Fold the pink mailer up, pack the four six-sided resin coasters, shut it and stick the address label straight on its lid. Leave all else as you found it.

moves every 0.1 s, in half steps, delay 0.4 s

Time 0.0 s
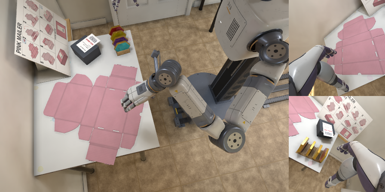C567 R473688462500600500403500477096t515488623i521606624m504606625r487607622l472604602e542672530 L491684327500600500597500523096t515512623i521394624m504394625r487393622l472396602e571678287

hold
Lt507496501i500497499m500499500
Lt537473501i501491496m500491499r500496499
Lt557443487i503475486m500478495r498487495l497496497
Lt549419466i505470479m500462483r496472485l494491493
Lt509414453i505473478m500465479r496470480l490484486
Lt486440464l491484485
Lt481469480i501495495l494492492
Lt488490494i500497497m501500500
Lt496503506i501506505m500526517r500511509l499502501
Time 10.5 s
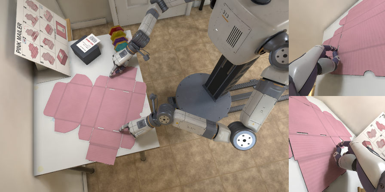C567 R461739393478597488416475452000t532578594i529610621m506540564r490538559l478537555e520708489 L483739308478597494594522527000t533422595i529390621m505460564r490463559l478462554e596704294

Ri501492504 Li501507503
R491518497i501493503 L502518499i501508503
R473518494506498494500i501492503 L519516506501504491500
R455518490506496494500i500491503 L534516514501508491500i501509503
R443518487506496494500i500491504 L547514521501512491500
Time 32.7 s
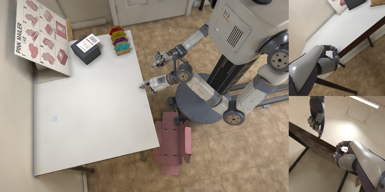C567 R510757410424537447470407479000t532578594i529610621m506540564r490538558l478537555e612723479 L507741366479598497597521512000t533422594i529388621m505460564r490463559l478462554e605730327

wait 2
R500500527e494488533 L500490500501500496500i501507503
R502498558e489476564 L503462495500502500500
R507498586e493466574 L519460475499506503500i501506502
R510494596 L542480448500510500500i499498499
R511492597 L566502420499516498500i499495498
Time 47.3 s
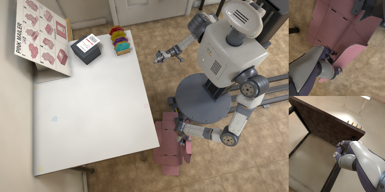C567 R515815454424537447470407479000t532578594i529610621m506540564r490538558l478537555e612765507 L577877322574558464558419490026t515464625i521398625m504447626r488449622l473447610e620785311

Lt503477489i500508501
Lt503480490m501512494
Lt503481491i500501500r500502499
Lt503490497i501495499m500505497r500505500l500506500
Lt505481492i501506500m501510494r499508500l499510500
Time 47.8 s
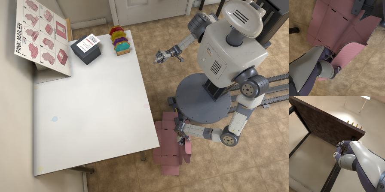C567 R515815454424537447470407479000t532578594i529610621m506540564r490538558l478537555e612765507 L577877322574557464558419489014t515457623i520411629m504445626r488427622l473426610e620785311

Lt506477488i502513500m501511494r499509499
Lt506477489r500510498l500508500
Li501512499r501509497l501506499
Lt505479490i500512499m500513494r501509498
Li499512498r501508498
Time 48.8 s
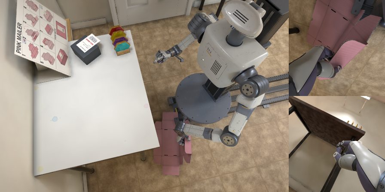C567 R515815454424537447470407479000t532578594i529610621m506540564r490538558l478537555e612765507 L577877322574558464558419489001t517456623i522436627m506444626r487443620l473440609e620785311

hold
Lt504477489i499510496
hold
L497494497t503477489i499509497
L490480495
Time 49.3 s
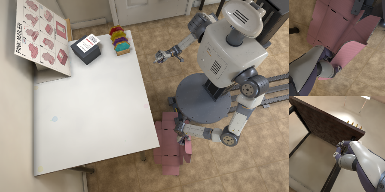C567 R515815454424537447470407479000t532578594i529610621m506540564r490538558l478537555e612765507 L577877322574558465558419489000t516457623i521444625m504445625r488445619l472441609e620785311

L484470490
L483466487
L484466484t504477489
L486466482t503478489r500504498
L488464475r500504498
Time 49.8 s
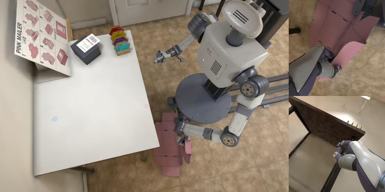C567 R515815454424537447470407479000t532578594i529610621m506540564r490538558l478537555e612765507 L576874322574558465558419489000t516457623i521444625m504445625r488446619l472441609e620785310

L489460466498500501500i499511496r501504498
L491462454498502501500t501478490r501505498
L496462442496504499500
L498466435496506499500
L503468432496508499500
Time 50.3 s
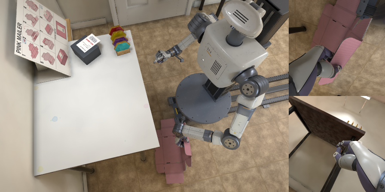C567 R515815454424537447470407479000t532578594i529610621m506540564r490538558l478537555e612765507 L572865317573558464558419489000t517456623i521443625m504446625r488448618l472441609e619782306

L508468428496508499500
L513468431496508499500
L519466429496508501500
L523466427494508502500
L530464425494510502500
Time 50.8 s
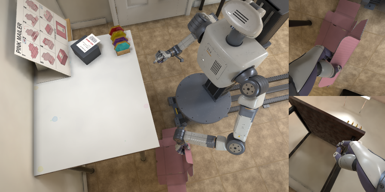C567 R515815454424537447470407479000t532578594i529610621m506540564r490538558l478537555e612765507 L571856301572557459558419489000t517456623i521443626m504447625r488450617l472441609e621776298

L537464427496510499500
L542466428497512499500e543450465
L545468431498512501500
L545472437498510501500
L543478450498508501500
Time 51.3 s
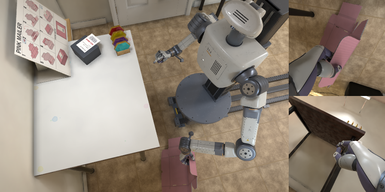C567 R515815454424537446470407479000t532578594i529610621m506540564r490538558l478537555e612765507 L577847282567555451558419488000t517456623i521442626m504447625r488450617l472441609e629768289

L529484467498506501500
L514492485498504501500
hold
hold
hold
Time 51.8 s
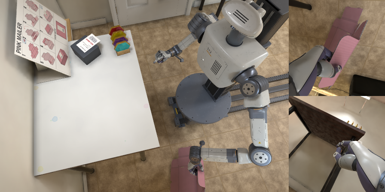C567 R515815454424537446470407479000t532578594i529610621m506540564r490538558l478537555e612764507 L587840266563555445557419484000t517456623i521442626m504447625r488450617l472441609e640756282

hold
R500496500 L500496500
R500490500e500490500 L500490500e499490498
R500484500e500484500 L500482500e497482499
R500478500e500476500 L500476500e498476501
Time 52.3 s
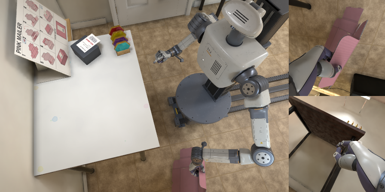C567 R515815454424537447470407479000t532578594i529610621m506540564r490538558l478537555e612764507 L588839265562555444556419484000t517456623i521442626m504447625r488450617l472441609e642754281

R500472500e500470500 L500472500e500472500
R500464500e500462500 L500464500e498464501
R500458500e500458500 L500458500e500458500
R500452500e503454501 L500452500e500454500
R501448502e505450503 L500446500e501452497
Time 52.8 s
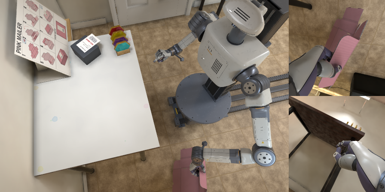C567 R515811454424537447470407479000t532578594i529610621m506540564r490538558l478537555e612762507 L588835265562555444556419484000t517456623i521442626m504447625r488450617l472441609e642751281

R501450502e503452503 L500448500e501452497
R500456500e501456502 L500454500e500456500
R499456498e500456500 L501456502e500458500
R500456500e502456499 L500456500e498458501
R500456500e502456499 L500456500e498456501
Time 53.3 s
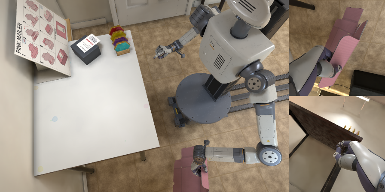C567 R515800454424537447470407479000t532578594i529610621m506540564r490538558l478537555e612750507 L588825265562555444556419484000t517456623i521442626m504447625r488450617l472441609e642740281

R500458500e500456500 L500456500e498458501
R500454500e500454500 L498454501e500456500
R500458500e500456500 L498458501e498458501
R500456500e500456500 L500456500e498456501
R500458500e500456500 L500456500e500456500
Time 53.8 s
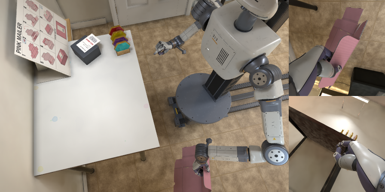C567 R515788454424537447470407479000t532578594i529610621m506540564r490538558l478537555e613739507 L588812265562555444556419484000t517456623i521442626m504447625r488450617l472441609e642729281

R500456500e502456499 L500454500e500456500
R500456500e500456500 L500458500e500458500
R500456500e500456500 L500456500e500456500
R500460500e500458500 L500460500e500458500
R500460500e500458500 L500458500e500458500
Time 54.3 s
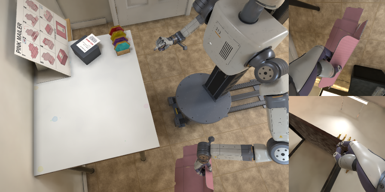C567 R515776454424537447470407479000t532578594i529610621m506540564r490538558l478537555e612727507 L588800265562555444556419484000t517456623i521442626m504447625r488450617l472441609e642717281

R500456500e501456502 L500454500e500456500
R500454500e501454502 L500454500e500456500
R500456500e502456499 L500458500e500458500
R500458500e502458499 L500458500e498458501
R500460500e500458500 L500458500e500458500
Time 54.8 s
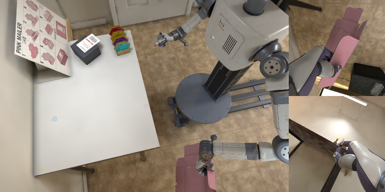C567 R515765454424537447470407479000t532578594i529610621m506540564r490538558l478537555e612716507 L588789265562555444556419484000t517456623i521442626m504447625r488450617l472441609e642706281

R500460500e500458500 L500458500e500458500
R500460500e500458500 L500460500e498460501
R500456500e502456499 L501456502e500458500
R500456500e500456500 L500456500e500456500
R500458500e500456500 L500458500e500458500
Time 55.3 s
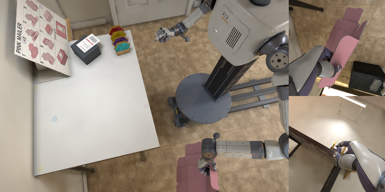C567 R515754454424537447470407479000t532578594i529610621m506540564r490538558l478537555e613705507 L588778265562555444556419484000t517456623i521442626m504447625r488450617l472441609e642695281

R500456500e500456500 L500456500e498456501
R500456500e500456500 L500456500e500456500
R500458500e500456500 L500456500e500456500
R500458500e500456500 L500456500e500456500
R500454500e500454500 L500454500e500456500
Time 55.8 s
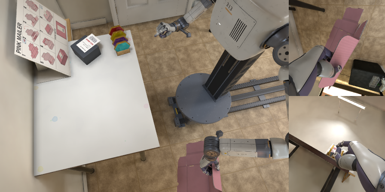C567 R515743454424537447470407479000t532578594i529610621m506540564r490538558l478537555e612694507 L588767265562555444556419484000t517456623i521442626m504447625r488450617l472441609e642684281

R500454500e503454501 L500454500e500456500
R500456500e502456499 L500456500e500458500
R500458500e500458500 L500458500e498458501
R500458500e500456500 L500458500e498456501
R500458500e500456500 L500458500e498456501
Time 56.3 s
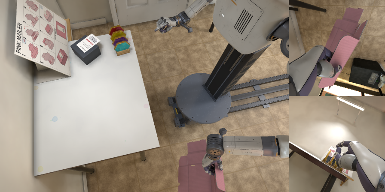C567 R515731454424537447470407479000t532578594i529610621m506540564r490538558l478537555e612683507 L588756265562555444556419484000t517456623i521442626m504447625r488450617l472441609e642673281

R500462500e499460498 L500460500e498458501
R500468500e497462497 L501466502e497462503
R500474500e497470497 L500474500e497470503
R499482503e500478500 L500482500e498480501
R498488501e501488502 L500488500e500488500
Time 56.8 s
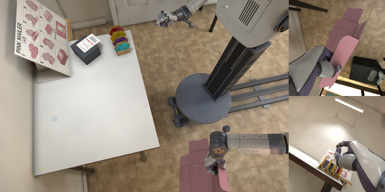C567 R515720454424537447470407479000t532578594i529610621m506540564r490538558l478537555e612672507 L588745264562555444556419484000t517456623i521442626m504447625r488450617l472441609e642662281

hold
R500496500 L500496500
hold
hold
hold
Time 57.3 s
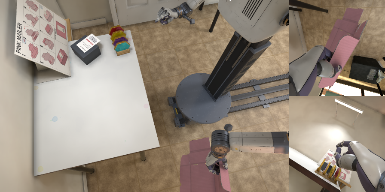C567 R515716454424537447469407479000t532578594i529610621m506540564r490538558l478537555e612665507 L588740265562555444556419484000t517456623i521442626m504447625r488450617l472441609e642655281

L499478477503500501500
L496456455508502504500
L493438435510502505500
L492430429511502507500
L488420424513502506500
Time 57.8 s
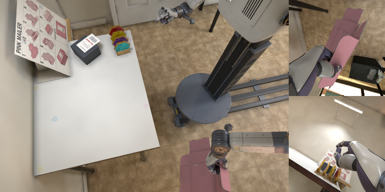C567 R515715454424537447470407479000t532578594i529610621m506540564r490538558l478537555e612665507 L588739265562555444556419483000t517456623i521442626m504447625r488450617l472441609e642655281

L487414427512504505500
L482406430512504505500
L478404438511504503500
L471400449511506503500
L466398459511508501500
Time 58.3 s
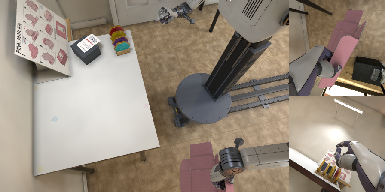C567 R515715454424537447470407479000t532578594i529610621m506540564r490538558l478537555e612665507 L585722247558563448560424474000t517456623i521442626m504447625r488451617l472441609e644645277

L463392470509510501500
L459390478508514499500
L458388482506518500500
L456386483504522501500
L456386483504524501500
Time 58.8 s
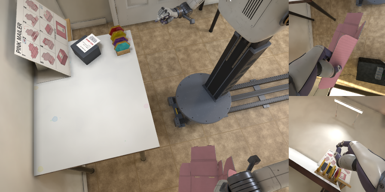C567 R515715454424537447470407479000t532578594i529610621m506540564r490538558l478537555e612665507 L578697234554569452559428463000t517456623i521442626m504447625r488451617l472441609e640638274

L451388486504528501500
L446394488503528501500
L436396491501530502500
L427406507500530500500e426450499
L419418529499530498500e429444502
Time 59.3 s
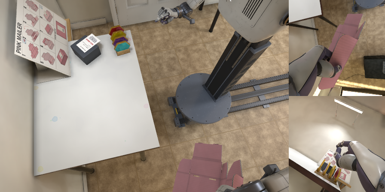C567 R515715454424537447470407479000t532578594i529610621m506540564r490538558l478537555e612665507 L568671230545572447553431451000t517456623i521442626m504447625r488451617l472441609e629632271

L415430549500528500500e442436504
L414440564500526500500e449432506
Re502500499 L416448572500524500500e449442512
L418458577500524500500e444450516
L422472582500524500500e451462518
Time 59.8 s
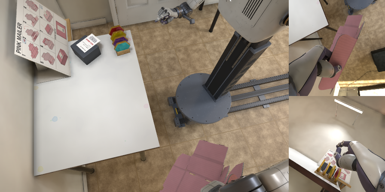C567 R515715454424537447470407479000t532578594i529610621m506540564r490538558l478537555e612665507 L548644231528573438536432436000t517456623i520442626m504447625r488451617l472441609e611621271

L425482585500524500500e452468520
L426490589501526502500e452482522
L430494588501524502500e447486524
L435498591500524500500
L436498594500524500500
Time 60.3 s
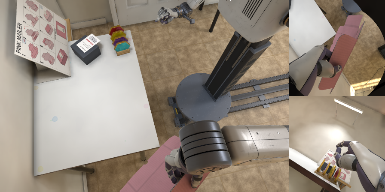C567 R515715454424537447470407479000t532578594i529610621m506540564r490538558l478537555e612665507 L526634251514573433521432430000t517456623i520442626m504447625r488451617l472441609e598607274

L439500596500522500500e449484531
L443498596501520502500e450476533
L447498597501518502500e452484534
L454498597500516500500e450494539
L458498591502514499500e452496539
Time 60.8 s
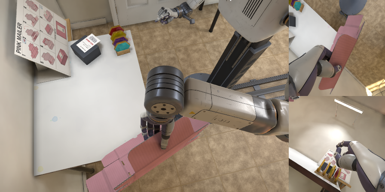C567 R515715454424537447470407479000t532578594i529610621m506540564r490538558l478537555e612665507 L510633272501573431507432427000t517456623i520442626m504447625r488451617l472441609e584604281

L463500588502512499500e454496540
L468502582501510502500e461496536
L470504581501508502500
L471502579500508500500
L473504578500508500500e464486543
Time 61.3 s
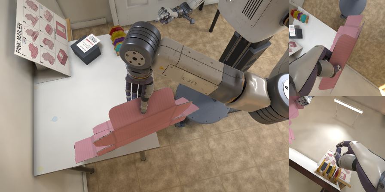C567 R515715454424537447470407479000t532578594i529610621m506540564r490538558l478537555e612665507 L496632300489573433495432427000t517456623i520442626m504447625r488451617l472441609e571601291

L474506580500508500500e468478544
L474506580501506502500e467482547
L474508580501506502500
L474510580500506500500
L474510582502506499500
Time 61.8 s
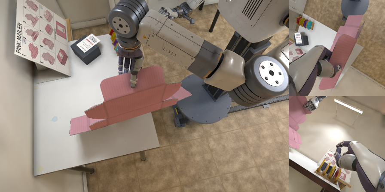C567 R515715454424537447470407479000t532578594i529610621m506540564r490538558l478537555e612665507 L489633318484573433490432428000t517455623i520442626m504447625r488451617l472441609e562599301

L475510580
L481510569501504502500e474490550
L485508557e483480544
L492504534e492482526
hold
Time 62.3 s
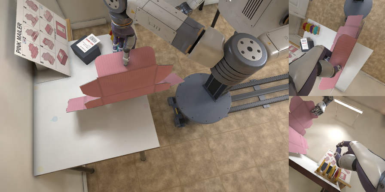C567 R515715454424537447470407479000t532578594i529610621m506540564r490538558l478537555e612665507 L482636342481573435486432428000t517455623i520442626m504447625r488451617l472441609e553598315

hold
hold
hold
L494502521
L492504539
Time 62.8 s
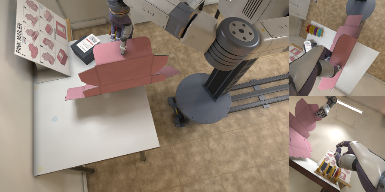C567 R515715455424537447470407479000t532578594i529610621m506540564r490538558l478537555e612665507 L479637352479573435486432428000t517455623i520442626m504447625r488451617l472441609e550595324

L492504534
hold
hold
hold
hold
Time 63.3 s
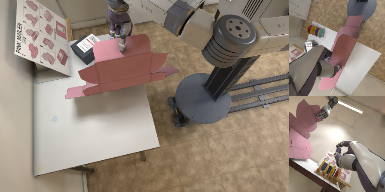C567 R515715454424537447470407479000t532578594i529610621m506540564r490538558l478537555e612665507 L478638356479573435485432428000t517455623i520442626m504447625r488451617l472441609e548595327

hold
hold
L499498503
hold
hold
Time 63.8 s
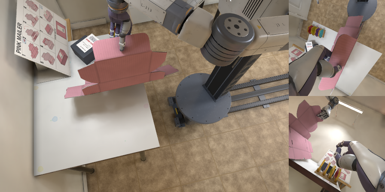C567 R515715454424537447470407479000t532578594i529610621m506540564r490538558l478537555e612665507 L478638356479573435486432428000t517455623i520441626m504447625r488451617l472441609e548596328

hold
hold
L503512495508508493500
L504526486515514487500
L505536475515510489500
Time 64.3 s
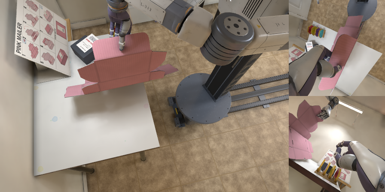C567 R515715454424537447470407479000t532578594i529610621m506540564r490538558l478537555e612665507 L478638357479573435485432428000t517455623i520441626m504447625r488451617l472441609e548596329

L505536469508506493500t502479490r500503498
L510536459t501479490i500511496m501510494r501504498
L511534450502502499500t500479490r501505498
L514536445
L515540443t499479490e521518453
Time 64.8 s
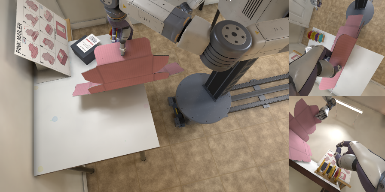C567 R515715454424537447470407479000t532578594i529610621m506540564r490538558l478537555e612665507 L479642355480579442477439425000t517455623i520441626m504447625r488451617l472441609e548599326

L512546441t498479490e520516458
L511550444
L512552448
L512552454
L511552456
